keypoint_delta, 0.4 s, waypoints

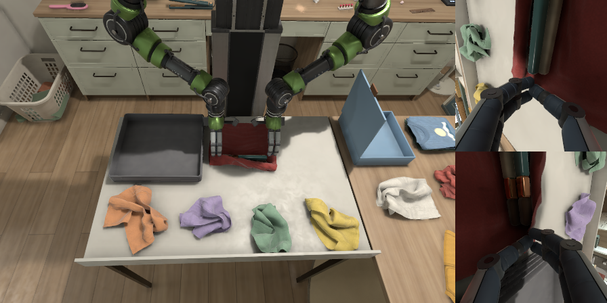R -17 826 546, 2 74 -67, 2 -67 -74, 0, tips 0 -6 146, 12 5 147, -12 5 148. L 198 826 553, 3 74 -67, -2 67 74, 0, tips 0 6 146, 12 -4 147, -12 -4 147. Base. Camera 868, 3 83 55, 100 -3 0

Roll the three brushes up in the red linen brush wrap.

R499506507502496495502495496t500510495i500491496m500491496 L500505507499497495499496496t500498499i500501499m500501499 B500500500
